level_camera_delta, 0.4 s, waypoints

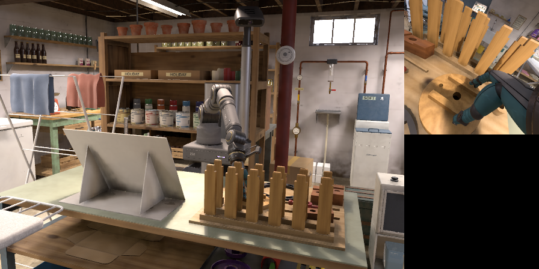R 162 411 1186, 31 94 -13, -39 0 -92, 72, tips 12 -3 104, 20 81 107, 5 84 105. Base. Camera 461, 0 17 99, 100 -1 0

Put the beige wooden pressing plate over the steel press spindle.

R500509500500500499482t500505500i500505498m500493500 B500500500
